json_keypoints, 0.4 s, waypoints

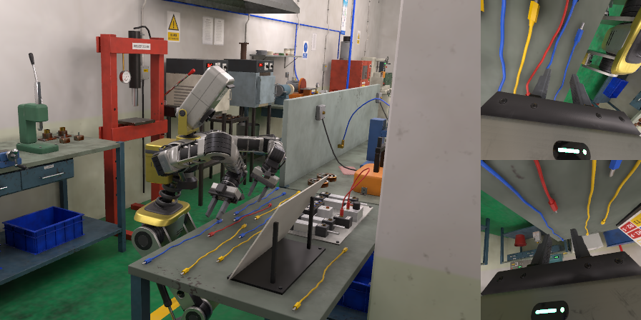R 248 -231 82, -18 -68 -71, 97 -25 0, 38. L 309 103 67, -40 -7 -91, -92 5 40, 38. Base. Camera 840 -1784 672, -30 93 -22, 95 31 4
{"right": {"points": [270.1, -148.9, 166.7, 220.5, -223.7, 82.0, 276.4, -238.3, 81.9]}, "left": {"points": [357.1, 111.1, 177.1, 282.5, 103.9, 78.9, 335.9, 101.2, 55.9]}, "base": [0.0, 0.0, 0.000]}

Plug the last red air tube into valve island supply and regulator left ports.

{"right": {"points": [270.2, -149.0, 167.0, 220.6, -223.7, 82.2, 276.4, -238.3, 82.1]}, "left": {"points": [354.5, 88.0, 184.1, 296.2, 128.5, 83.1, 352.4, 129.2, 67.7]}}
